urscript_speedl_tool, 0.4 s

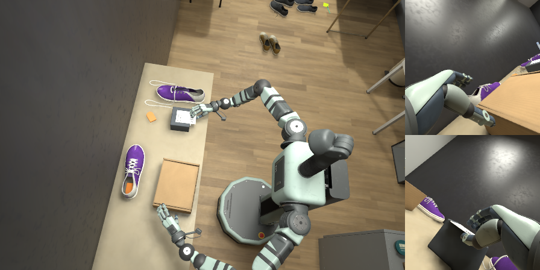R 77 1382 710, -73 53 -43, -57 -82 -5, 20, tips 13 24 104, 18 56 105, 3 58 105, -10 59 102. L -38 1309 174, -17 65 74, 65 64 -41, 81, tips 13 11 103, 17 -87 105, 3 -89 105, -11 -90 102. Base. Camera 2364, 8 91 40, 100 -9 0

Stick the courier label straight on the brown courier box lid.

speedl(in_tool([0.000, 0.000, 0.000, 0.00, 0.00, 0.00]), a=5) # right
rq_move(176) # right
set_thumb([0.000, -0.005, 0.002]) # right
set_index([0.000, 0.003, 0.002]) # right
set_middle([0.000, -0.002, 0.003]) # right
set_ring([0.000, -0.004, 0.000]) # right
speedl(in_tool([0.000, 0.000, 0.000, 0.00, 0.00, 0.00]), a=5) # left
rq_move(0) # left
set_thumb([0.000, -0.012, 0.003]) # left
set_index([0.000, 0.004, 0.002]) # left
set_middle([0.000, 0.002, 0.000]) # left
set_ring([-0.002, 0.003, 0.000]) # left
set_base([0.000, 0.000, 0.000])
